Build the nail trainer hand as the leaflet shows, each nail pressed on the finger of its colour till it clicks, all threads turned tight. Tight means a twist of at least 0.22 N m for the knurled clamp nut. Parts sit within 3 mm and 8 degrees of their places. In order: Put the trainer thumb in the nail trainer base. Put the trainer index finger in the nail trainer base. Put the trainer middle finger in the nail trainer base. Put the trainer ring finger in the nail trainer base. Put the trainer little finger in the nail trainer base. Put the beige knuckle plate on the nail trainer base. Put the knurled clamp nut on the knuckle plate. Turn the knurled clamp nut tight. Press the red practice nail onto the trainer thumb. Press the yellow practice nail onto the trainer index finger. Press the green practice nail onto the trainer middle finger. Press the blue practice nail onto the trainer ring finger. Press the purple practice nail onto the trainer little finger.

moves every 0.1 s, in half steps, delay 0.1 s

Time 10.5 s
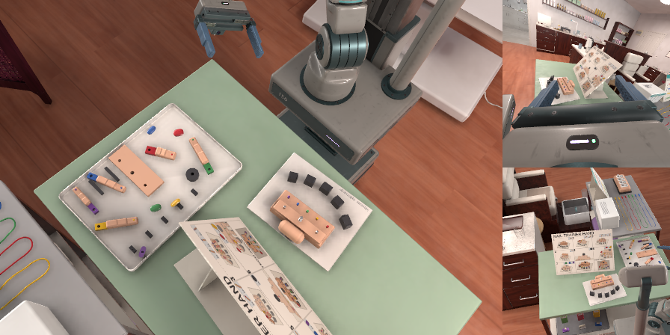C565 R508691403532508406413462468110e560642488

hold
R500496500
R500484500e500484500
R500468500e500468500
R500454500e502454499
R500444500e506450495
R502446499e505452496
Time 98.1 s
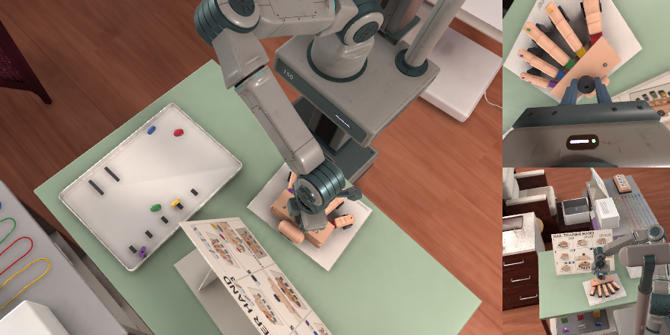C565 R549747331500600501510501401032e502654397

R497500500502616503500
R497500500502618503500
R497500500501618502500e530464493
R497498500501616502500
R497498500501616502500
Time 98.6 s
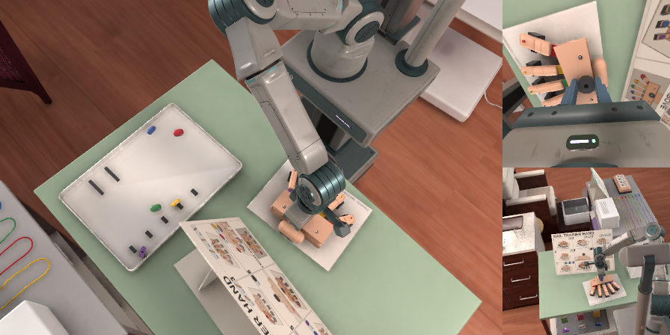C565 R549747331500600501422500438032e509645396

R499498498501616502500
R499498498500616503500e537466492
R499498498500616503500
R499498498500616503500
R499498498500616503500
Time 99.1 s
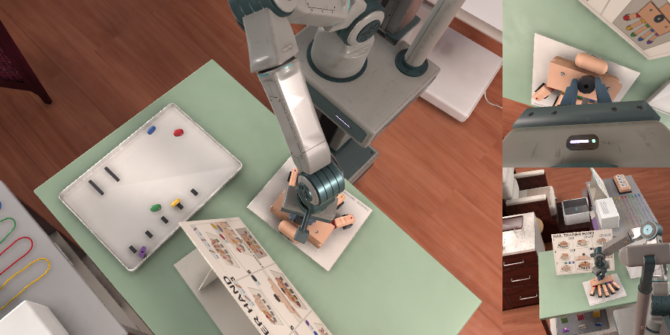C565 R548747331500600501405499532032e517636394

R499498498500616503500
R499498498501616502500
R499498498501616502500
R499498498501616502500
R498498497500616503500
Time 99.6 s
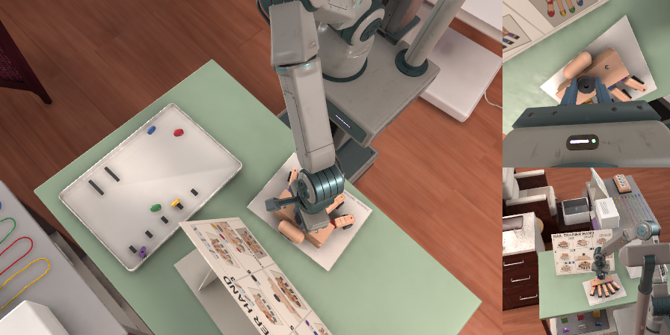C565 R548747332500600501476499597032e528629392

R499498496500616503500
R499498496501616502500
R499498496498608501500
R499498496498572501500
hold
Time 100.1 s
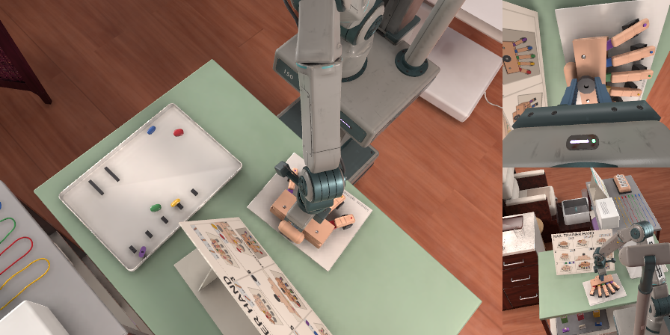C565 R549747332499600501568499574032e539624390

hold
hold
R498498494498500501510
hold
hold
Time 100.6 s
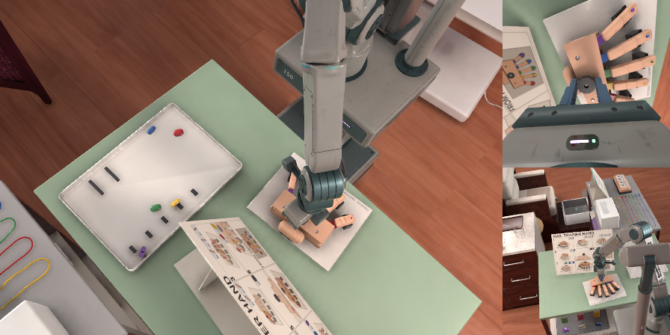C565 R548747331499600501577500563042e541623389

R501498502500498500500
hold
hold
hold
R500502500500456500500
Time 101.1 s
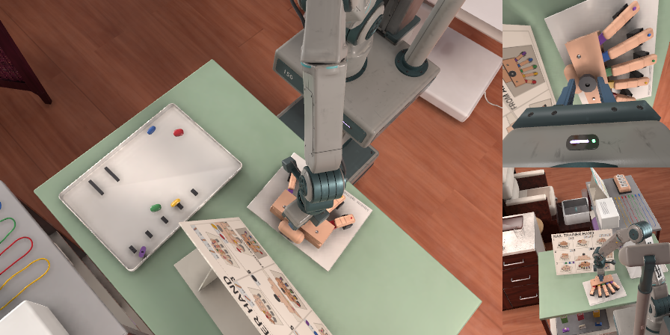C565 R548747331499600501577500564042e541623389

R501502502501414502500
R498500501503390500500e453520510
R498500501502388499500
R498500501502388499500
R501500502500388500500
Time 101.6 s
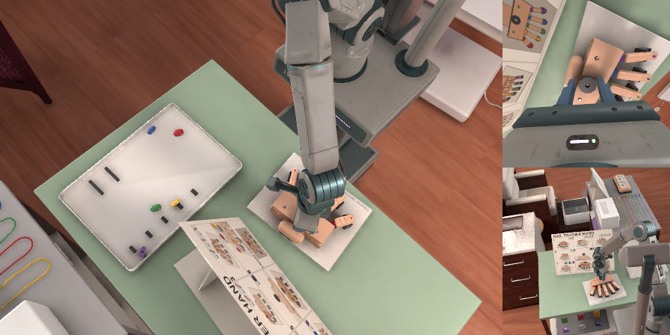C565 R548747331499600502512499599042e533626391

R503500500500388500500
R500502500500388500500
R498502501502390499500
R500500500502390499500
R501500502502388499500
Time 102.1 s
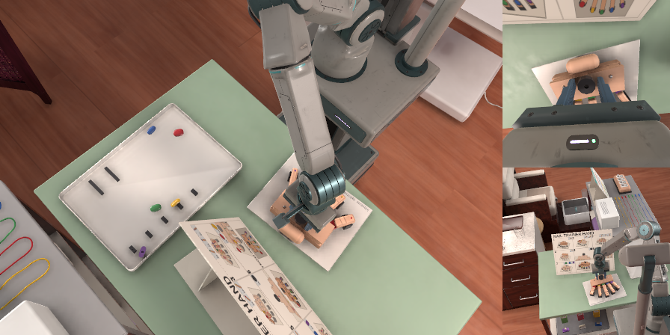C565 R548747331499600502425498567042e523632393

R500500500500388500500
R498500501500388500500
R500500500500388497500e459538508
R501502502502388499500
R500502500502388499500
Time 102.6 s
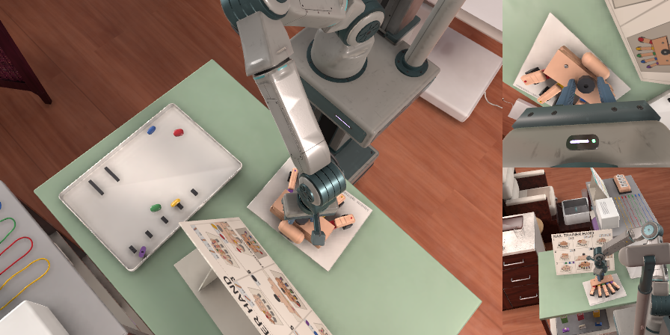C565 R548747331499600502403500476042e513640395

R501500502500388500500
R500500500499388498500e466538508
R500500503500388497500
R500500500502388499500
R500500500500388500500
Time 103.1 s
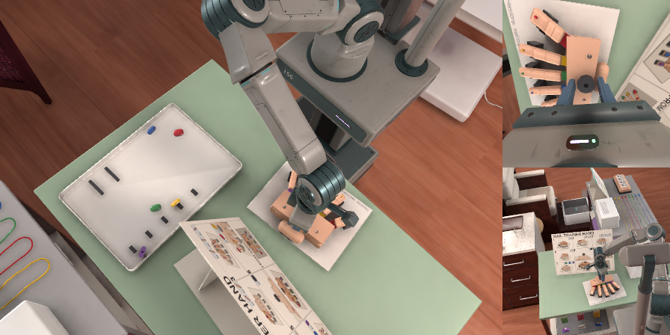C565 R548747331499600501465501406042e505649397

R500500500500388500500e478536504
R500502503502390499500
R500502500502388499500
R502500499500388500500
R500500500500394500500e484530502
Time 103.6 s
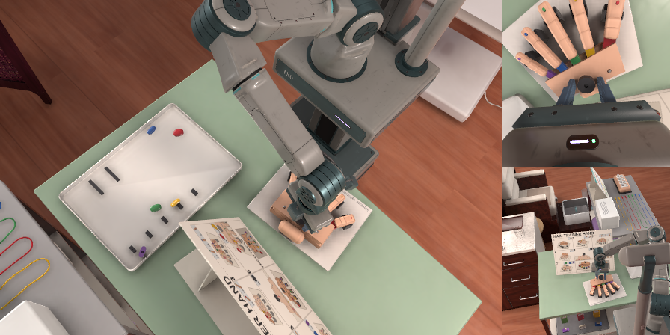C565 R548747331499600501557502418042e500657397

R501500502502432499500
R498500501502472499500
hold
hold
R500500500
R500500500500500500460
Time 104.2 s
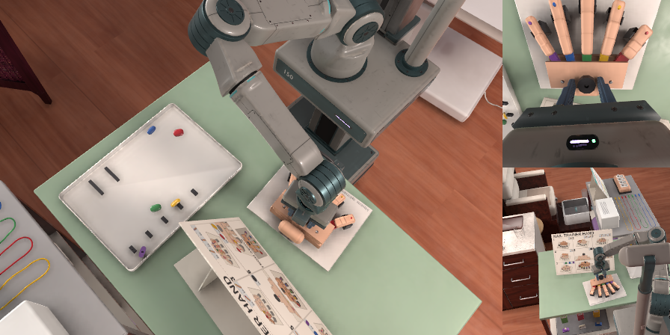C565 R548747331499600502584502446042e498662397

R500500500500500500460
R500500500500500500460
hold
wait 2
R500500500498544501500
R500500500498590501500
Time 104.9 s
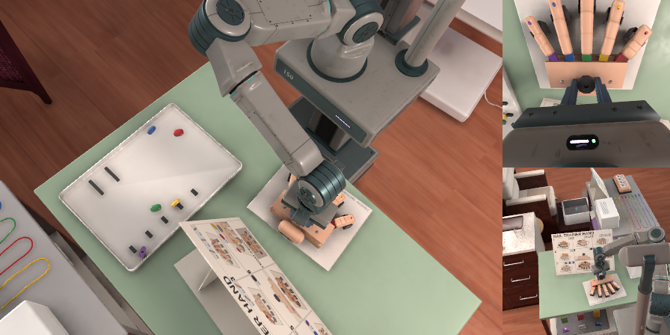C565 R548747331499600502584502446032e498662397

R500500500500618503500e516468498
R500500500500620503500
R500500500500618503500
R500500500500618503500e522464496
R500500500500618503500
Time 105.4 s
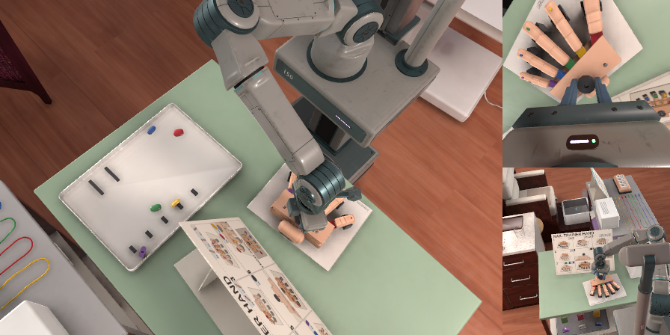C565 R548747331500600501511501401032e502654397

R500500500501618502500
R500500500501618502500
R499500498501620502500e531462494
R499500498501620502500
R499500498501618502500
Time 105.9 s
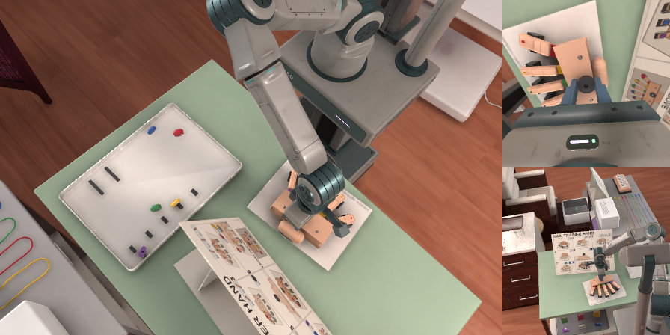C565 R548747331500600501421500439032e509645396

R499498498500618503500e534464492
R499498498500618503500
R499498498500620503500
R499498498500618503500
R499498498501618502500
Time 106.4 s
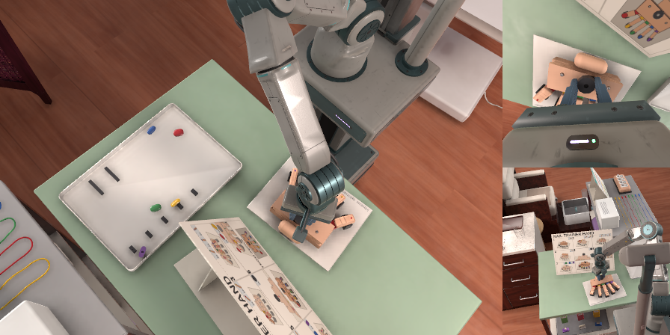C565 R549747331500600501407499536032e517637394

R499498498501618502500
R498498497500620503500
R498498497500618503500
R498498497501618502500
R498498497501618502500
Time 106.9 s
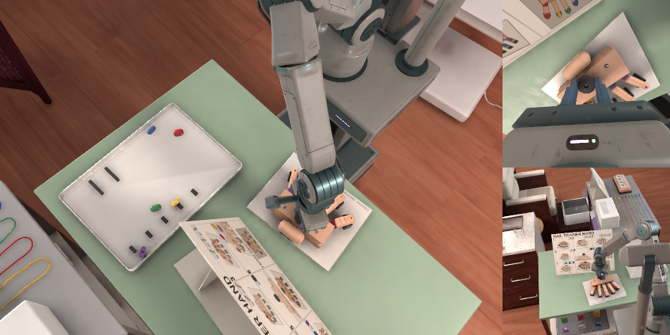C565 R549747332500600501482499598032e528629392

R498498497501620502500
R498498497498612501500e540484493
R499498496498576501500
R499498496
hold
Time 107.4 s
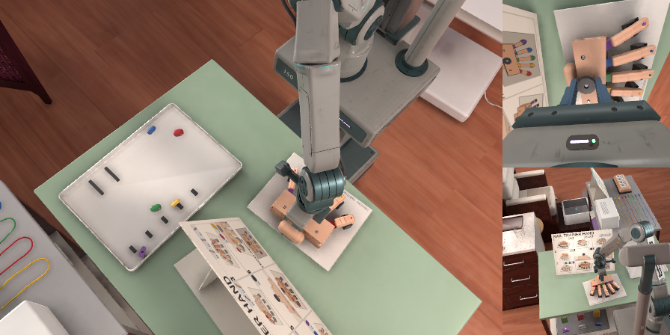C565 R548748332499600501566500575033e538624390

hold
R499498496500502500510
hold
hold
R500500500
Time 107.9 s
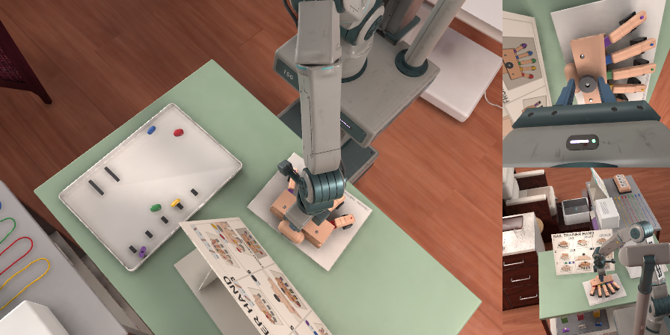C565 R548747331499600502569500573043e538624390

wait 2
R500480500
R501456502
R500430500
R500420500
R500428500
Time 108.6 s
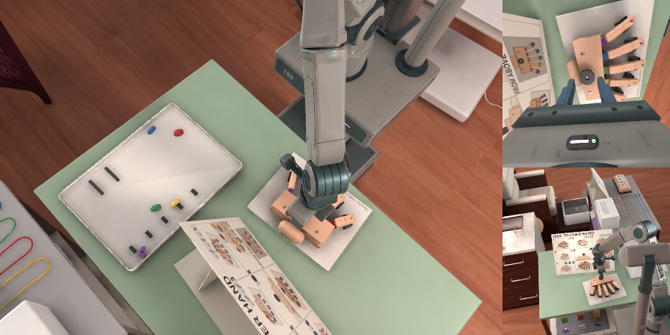C565 R548738331499600501569500573043e540621394

R501448502
R500472500
hold
hold
hold
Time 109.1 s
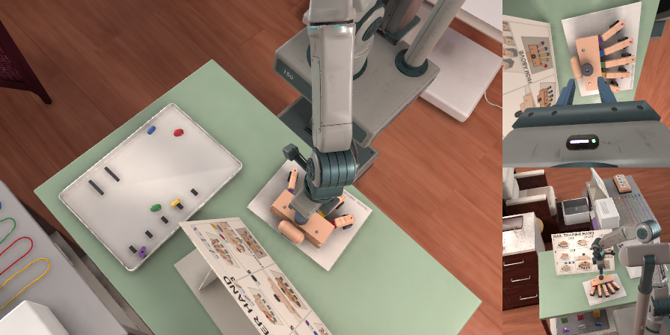C565 R548728331499600502569500573043e542616400

hold
B496500500
B484500500
B468500500
B453500500
B445500500
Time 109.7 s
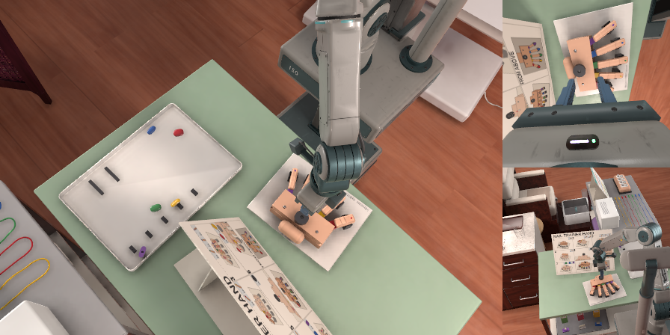C565 R554729336499600502569499573043e546616404

B443500499
B448500499
B460500499
B477500500
R498502497
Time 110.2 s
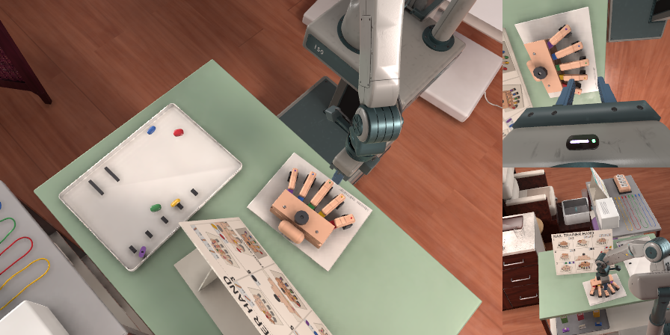C565 R572728354499600501569500573043e564616422

hold
hold
hold
hold
hold
